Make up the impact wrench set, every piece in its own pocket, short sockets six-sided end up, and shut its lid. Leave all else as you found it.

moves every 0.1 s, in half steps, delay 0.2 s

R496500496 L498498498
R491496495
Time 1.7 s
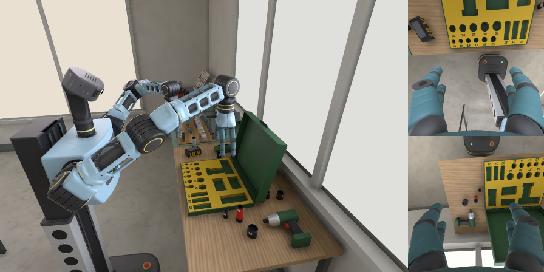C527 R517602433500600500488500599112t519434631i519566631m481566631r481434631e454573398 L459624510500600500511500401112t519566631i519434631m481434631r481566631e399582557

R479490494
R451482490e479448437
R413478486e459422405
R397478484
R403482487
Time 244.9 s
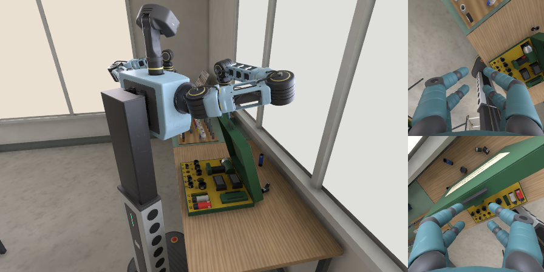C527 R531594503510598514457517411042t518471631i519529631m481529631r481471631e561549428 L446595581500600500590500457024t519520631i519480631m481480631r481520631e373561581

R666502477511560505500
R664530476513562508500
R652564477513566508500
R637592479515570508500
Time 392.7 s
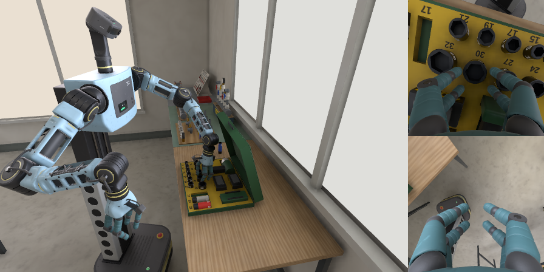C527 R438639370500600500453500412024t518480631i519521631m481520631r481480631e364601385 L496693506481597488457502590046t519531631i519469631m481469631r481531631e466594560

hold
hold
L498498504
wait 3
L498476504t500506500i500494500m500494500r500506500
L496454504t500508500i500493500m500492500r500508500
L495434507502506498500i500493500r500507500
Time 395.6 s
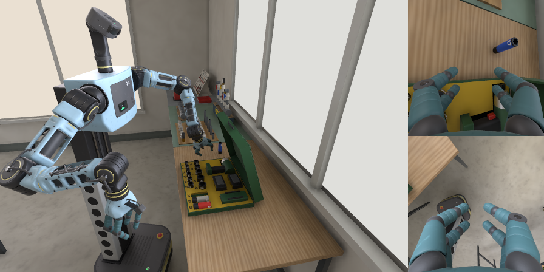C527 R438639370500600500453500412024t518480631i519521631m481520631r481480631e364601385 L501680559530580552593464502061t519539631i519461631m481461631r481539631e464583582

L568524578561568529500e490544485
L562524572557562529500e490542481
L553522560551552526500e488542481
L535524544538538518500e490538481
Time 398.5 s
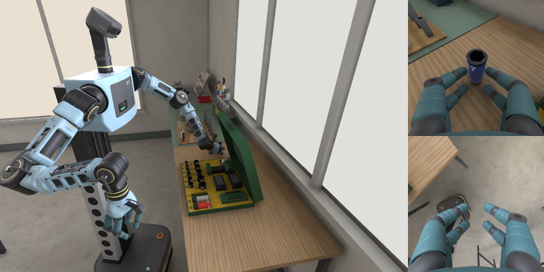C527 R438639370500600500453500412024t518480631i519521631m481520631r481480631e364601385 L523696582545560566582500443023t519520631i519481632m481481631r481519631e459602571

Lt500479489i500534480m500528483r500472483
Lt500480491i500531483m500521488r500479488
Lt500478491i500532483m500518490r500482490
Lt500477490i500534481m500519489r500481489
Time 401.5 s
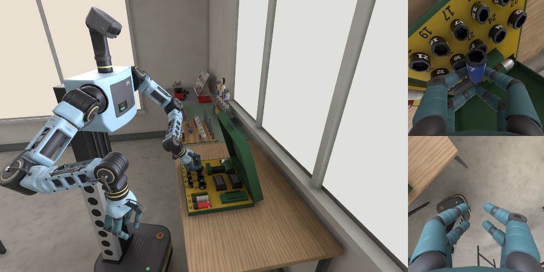C527 R438639370500600500453500412024t518480631i519521631m481520631r481480631e364601385 L489678501558579520517464592019t519518630i519483631m481495626r481505627e451614562

L517524383437454489500
L512532413451466492500
L506544448470480497500
L503550476
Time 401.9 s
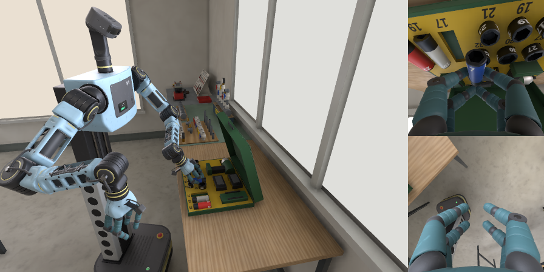C527 R438639370500600500453500412024t518480631i519521631m481520631r481480631e364600385 L492681480560579507487500599019t519518630i519483631m481495626r481505627e446618548

L499540492
L498524500
hold
hold
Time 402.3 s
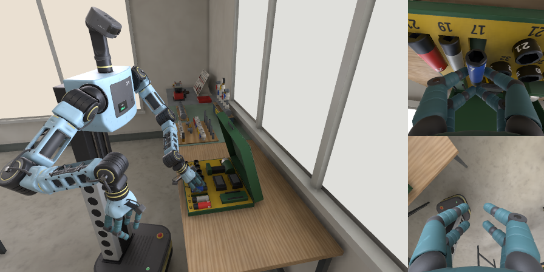C527 R438639370500600500453500412024t518480631i519521631m481520631r481480631e364600385 L493688475561579504481510598019t519518630i519483631m481495626r481505627e443620543

hold
hold
hold
L500500502497502506500
L500500500496504514500
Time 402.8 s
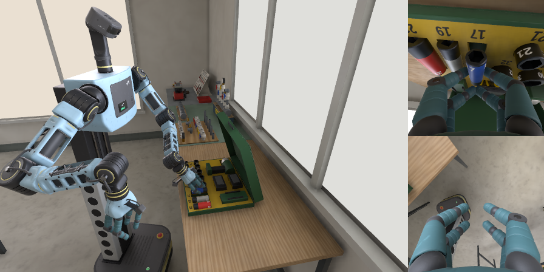C527 R438639370500600500453500412024t518480631i519521631m481520631r481480631e364600385 L493689475561579503482510598019t519518630i519483631m481495626r481505627e443620544

L500502500496504520500
L500502500496504520500
L500504500496504516500
L498506502
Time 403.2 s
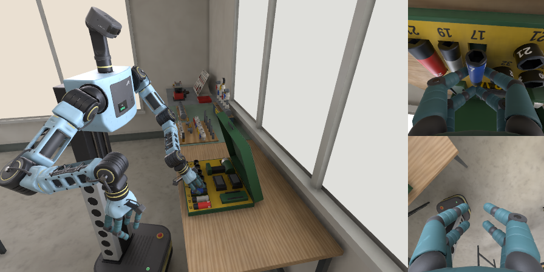C527 R438639370500600500453500412024t518480631i519521631m481520631r481480631e364600385 L493690475555584501482510598019t519518630i519483631m481495626r481505627e444619544

L498508502
L498508502
L500504502
L502502502
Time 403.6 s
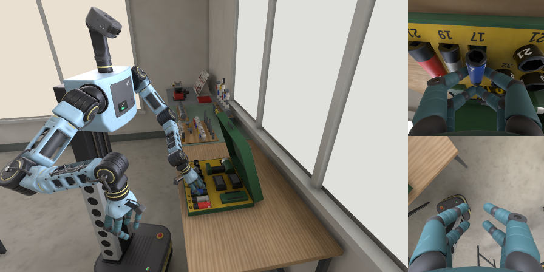C527 R438639370500600500453500412024t518480631i519521631m481520631r481480631e364600385 L493691474551586499483511598019t519518630i519483631m481495626r481505627e444619545

L504500502
L506498503
L506498503
hold
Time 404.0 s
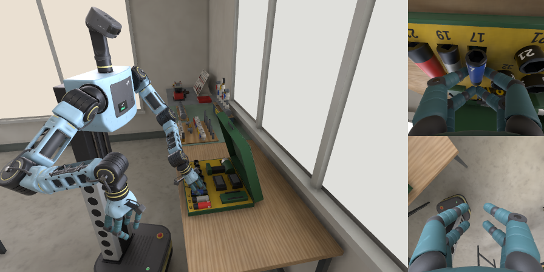C527 R438639370500600500453500412024t518480631i519521631m481520631r481480631e364600385 L493692474551586499483511598019t519518630i519483631m481495626r481505627e444619544

L502498502
hold
hold
hold
L502498504500498500500
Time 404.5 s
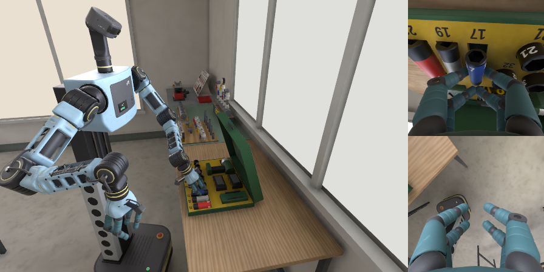C527 R438639370500600500453500412024t518480631i519521631m481520631r481480631e364600385 L494692474551586499483511598019t519518630i519483631m481495626r481505627e444619544

hold
L504498504
L506498505
L498498502
hold
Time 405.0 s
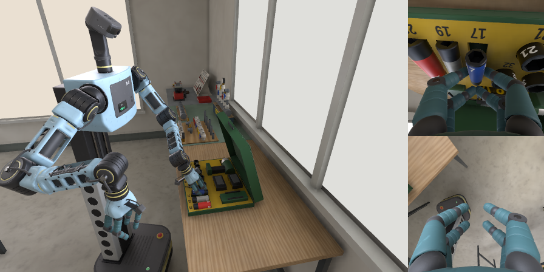C527 R437639370500600500453500412024t518480631i519521631m481520631r481480631e364600385 L494691475551586500483511598019t519518630i519483631m481495626r481505627e444619544

hold
hold
hold
hold
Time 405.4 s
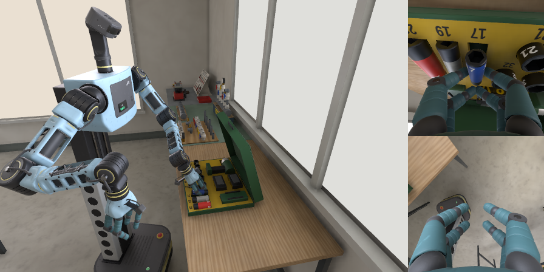C527 R438639370500600500453500412024t518480631i519521631m481520631r481480631e364600385 L494692475551586500482511598019t519518630i519483631m481495626r481505627e444619544

L500498504
L498498504501500494500
L496496504503500488500
L492496503504500482500
L492496501504500478500
L492496501502500480500
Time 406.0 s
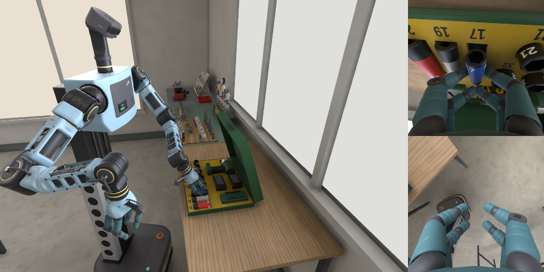C527 R438639370500600500453500412024t518480631i519521631m481520631r481480631e364600385 L494691475555584501483510598019t519518630i519483631m481495626r481505627e444619544

hold
hold
hold
hold
